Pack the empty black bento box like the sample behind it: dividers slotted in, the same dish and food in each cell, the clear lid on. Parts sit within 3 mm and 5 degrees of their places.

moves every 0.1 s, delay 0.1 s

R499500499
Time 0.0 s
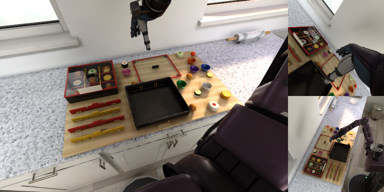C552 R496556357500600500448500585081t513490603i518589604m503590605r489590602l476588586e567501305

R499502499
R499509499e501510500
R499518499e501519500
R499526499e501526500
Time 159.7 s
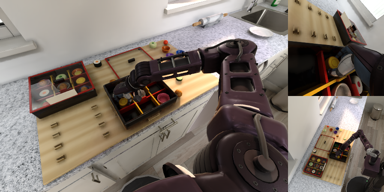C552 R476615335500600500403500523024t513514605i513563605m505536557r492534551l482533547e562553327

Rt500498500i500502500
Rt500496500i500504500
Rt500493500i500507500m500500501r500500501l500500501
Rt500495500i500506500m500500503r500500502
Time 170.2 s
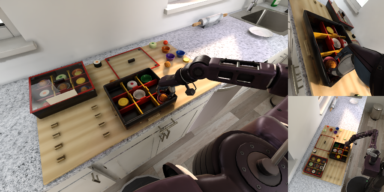C552 R521609340499600500408499538020t513517604i512562605m506537559r492534552l481534547e597552296

R499471499
R499474499l500500501
R499482499m500500501l500500501
R499488500r500500501
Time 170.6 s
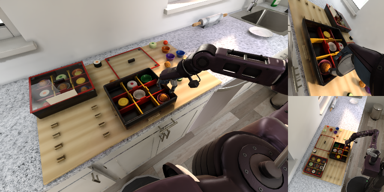C551 R522599340500600500408500538020t513517604i512562605m506537562r492534555l482533549e598551295

R499493500
hold
hold
hold
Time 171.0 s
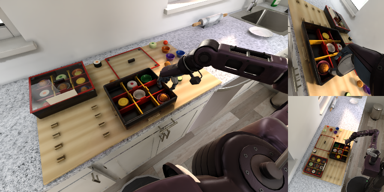C551 R522597340500600500408500538020t513517604i512562605m506537562r492534556l482533550e598551295

B500500501
B499498506
B498496517
B497493531
B497490544
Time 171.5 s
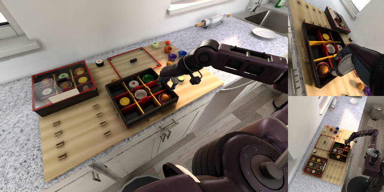C551 R522597340500600500408500538020t513517604i512562605m506537562r492534556l482533550e598551294

B496487555
B495484564
B494483571
B494481577
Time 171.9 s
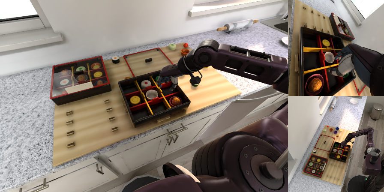C551 R522597340500600500408500538020t513517604i512562605m506537562r492534556l482533550e599551292

B494481579
B494481581
B494481581
B495482576
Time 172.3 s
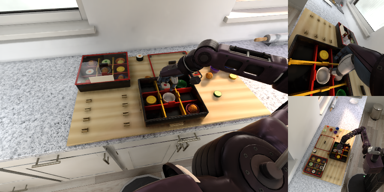C552 R521597340500600500408500538020t513517604i512562605m506537562r492534556l482533550e599551292

B495483571
B495485564
B495487554
B496490543
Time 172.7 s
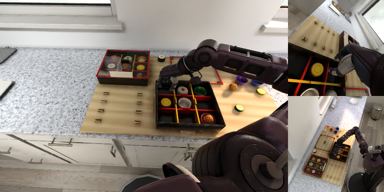C552 R521597340500600500408500538020t513517604i512562605m506537562r492534556l482533550e598551293

B498493531
B499496518
hold
hold
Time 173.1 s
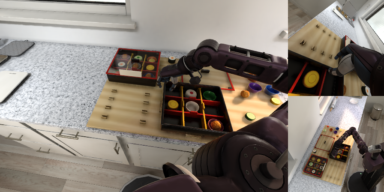C552 R521597340500600500408500538020t513517604i512562605m506537562r492534556l482533550e598551295

hold
R502500509500504500500t500490500i500510500 B500500501
R504500520500509500500
R508500533500515500500
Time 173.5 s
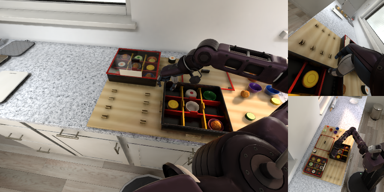C551 R522597342500600500409500541028t513512604i512567605m506537562r492534556l482533550e598551295

R510500541500519500500
R511500545500521500500
R511500547501521499500
R511499547501521499500
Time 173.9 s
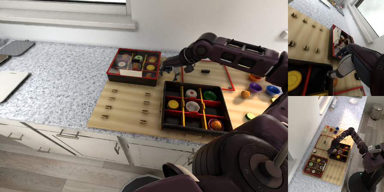C551 R526597357500600499421500562035t513507604i512572605m506537562r492534556l482533550e595551299

R512499548501522500500
R512500547501522500500
R512500546501522500500
R511500547501522499500
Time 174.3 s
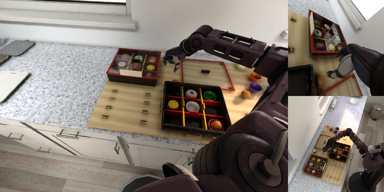C552 R531597376500600499442500581035t513507604i512572605m506537562r492534556l482533550e590550306

R511499547501522499500
R512499547500521499500
R512499547501521500500
R512499547501522500500
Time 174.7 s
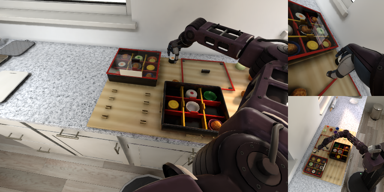C552 R536597394500600499467501594035t513507604i512572605m506537562r492534556l482533550e582550315

R511500546501522500500
R511502544501522499500
R510506541501521499500e455500525
R507512529501519499500e462500518
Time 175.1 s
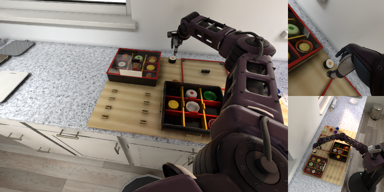C552 R540598411500600499495501600035t513507604i512572605m506537562r492534556l482533550e568550324

R504515517501515499500e471504511
R502514506501511499500
R501509501501506500500
R500504499501503500500
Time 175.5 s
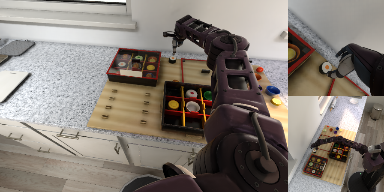C552 R542604418500600500513500599035t513507604i512572605m506537562r492534556l482533550e557551329

hold
hold
R499499498
hold
hold
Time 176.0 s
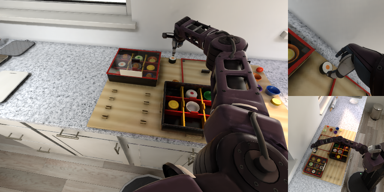C552 R542605418500600500515500599035t513507604i512572605m506537562r492534556l482533550e556552330

hold
hold
R500499498
R501498497
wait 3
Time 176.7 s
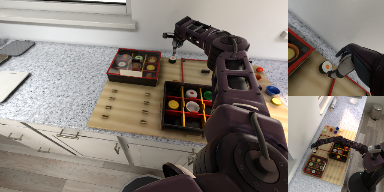C552 R543604418500600500515500599035t513507604i512572605m506537562r492534556l482533550e557552329

R500506498
R502514498
R502521498
R502523498
R500521498
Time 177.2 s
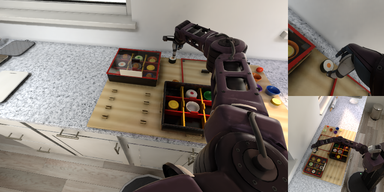C552 R543609418500600500515500599035t513507604i512572605m506537562r492534556l482533550e557554329

R500516499
R499510499
R500506498
hold
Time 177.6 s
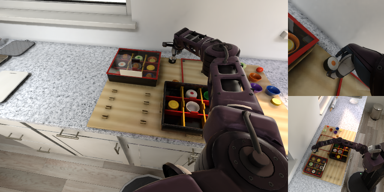C552 R543616418500600500515500599035t513507604i512572605m506537562r492534556l482533550e555558330

R500500498
hold
hold
hold
Rt500506500i500495500
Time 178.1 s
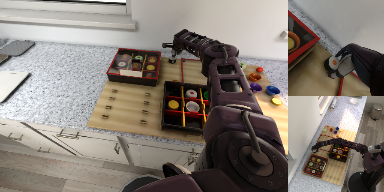C552 R544617418500600500515500599035t513507604i512572605m506537562r492534556l482533550e555558330

hold
Rt500506500i500495500
Rt500504500i500495500
Rt499500500i500499500
Rt500503500i501496500m500500499r500500498l500500499
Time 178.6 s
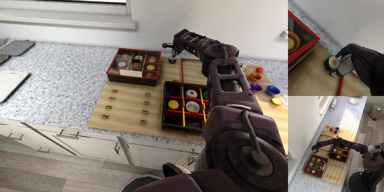C552 R543617418500600500515500599027t513512604i512567605m506537562r492534556l482533550e555558330

Rt500504500m500500497l500500498
R499498498t500505500i500495500r500500497
R499496498m500500497l500500498
R500490498t501505499m500500498r500500498
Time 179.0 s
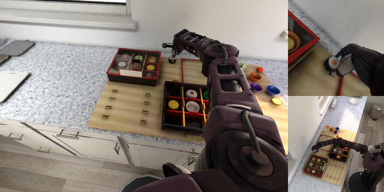C552 R543617418500600500515500599027t513512605i513566605m506537560r492534553l482533548e555558330

R500483498l501500498
R500476498i501495499m500500499
R499472498
R502466498500496500500
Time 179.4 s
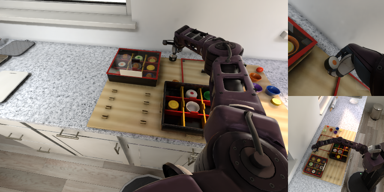C552 R544612418500600500515500599025t513513604i512565605m506537558r492534552l482533546e556555329

R507464496499492500500
R524471491499489500500
R540481485500488500500
R548491475500486500500
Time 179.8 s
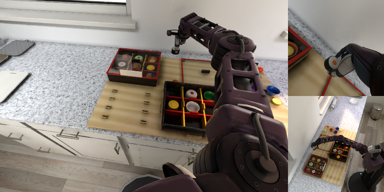C552 R547600417500600499506501600025t513513604i513565605m506537557r492534551l482533546e562551328

R543496467500483500500
R533498456500482500500
R524499447500484500500
R517499440500486501500
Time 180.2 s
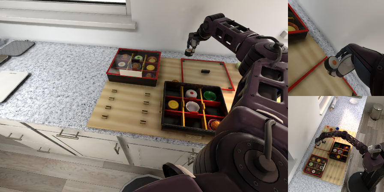C552 R563597406501600500485500599025t513514604i513564605m506537557r492534551l482533546e579551317

R513499438499488501500
R509499439499489501500
R507500439499490500500
R505500438499490500500
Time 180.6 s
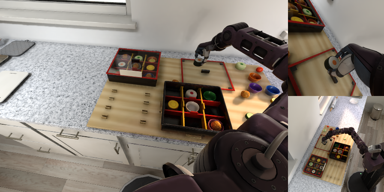C552 R569597383500600500469500595024t513514604i513564605m506537557r492534551l482533546e596550297

R504501437499490500500
R503501437499489501500
R502501439499488501500
R502500439499488500500
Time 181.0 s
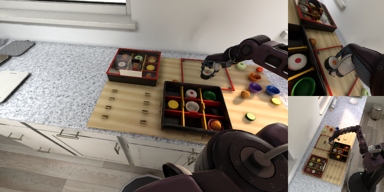C551 R572597360500600501456500590024t513514604i513564605m506537557r492534551l482533546e605547277

R502500440499488500500
R502502442499488500500
R502504447499489501500
R501509461499490501500
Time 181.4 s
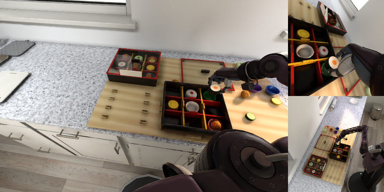C551 R573597337501600501442500582024t513514604i513564605m506537557r492534551l482533546e607546256

R500513476498492501500
R499514490498495500500
R499510497499497500500
R498505500e499534496
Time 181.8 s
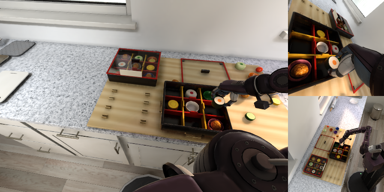C551 R574601326500600500434500575024t513514604i513564605m506537557r492534551l482533546e607548246

R498502500
hold
hold
hold
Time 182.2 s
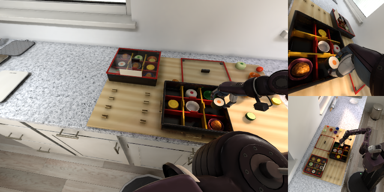C551 R574602325500600500433500574024t513514604i513564605m506537557r492534551l482533546e606556245

hold
R499499500
R498503500
R496509501
R495517502
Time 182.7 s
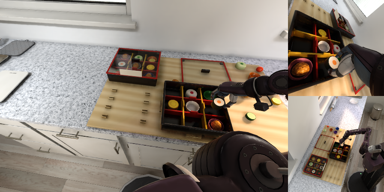C551 R574603325500600500433500574024t513514604i513564605m506537557r492534551l482533546e606556245

R496522502
R498522501
R498519500
R499514500
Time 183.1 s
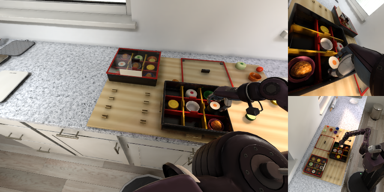C551 R573610326500600500433500574024t513514604i513564605m506537557r492534551l482533546e607557247

R499509500
R499505500e499506500
hold
hold
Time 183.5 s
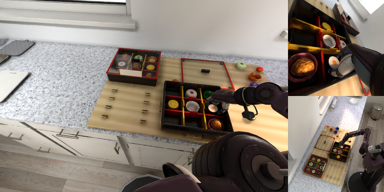C551 R573615326500600500433500574024t513514604i513564605m506537557r492534551l482533546e606558247

hold
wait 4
R497500502
hold
hold
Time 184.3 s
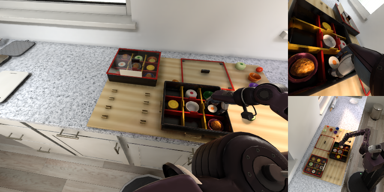C551 R573615326500600500433500574024t513514604i513564605m506537557r492534551l482533546e606560247

hold
Rt500504500i500497500
Rt500502500i500499500
Rt500499500i500501500
Rt500497500i500503500
Rt500495500i500504500
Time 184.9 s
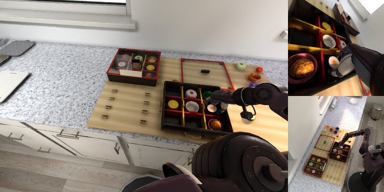C551 R573615326500600500433500574025t513514604i513565605m506537557r492534551l482533546e606559247

Rt500495500i500504500
Ri500503500m500500502r500500502l500500501
Ri500502500m500500503
Rm500500504l500500501
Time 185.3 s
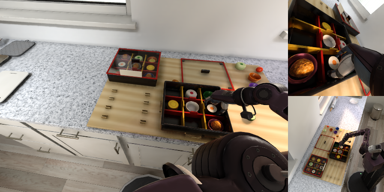C551 R573615326500600500433500574032t513508604i513570605m506537559r492534552l482533547e606560247

Ri500501500r500500502l500500501
Rl500500501
R498493500l500500501
R498484500l500500501
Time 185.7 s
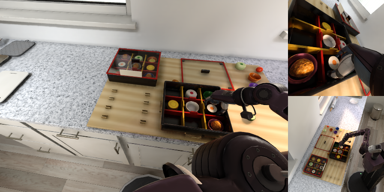C551 R573615326500600500433500574033t513508604i513571605m506537562r492534555l482533548e606559247

R499474500r500500501l500500501
R499469501500501500500l500500501
R495469511500502500500l500500501
R489472525500503500500e503494526
